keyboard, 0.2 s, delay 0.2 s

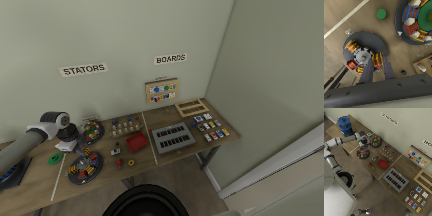R -396 547 277, 0 100 -1, 2 1 100, 24. Base. Camera 640, 0 68 73, 100 0 0

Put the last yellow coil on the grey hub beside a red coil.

> f3 x24
